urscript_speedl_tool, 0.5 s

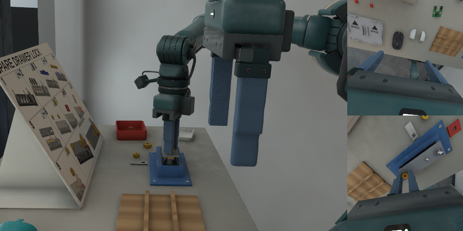R 8 287 848, 1 100 -1, 34 1 94, 16. L 59 107 371, 0 100 0, -7 0 100, 110. Base. Camera 360, 1 25 97, 100 -5 0

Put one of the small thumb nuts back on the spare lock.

speedl(in_tool([0.000, 0.000, 0.000, 0.00, 0.00, 1.94]), a=5) # right
rq_move(241) # right
speedl(in_tool([0.000, 0.000, 0.000, 0.00, 0.00, 0.00]), a=5) # left
rq_move(0) # left
set_base([0.000, 0.000, 0.000])
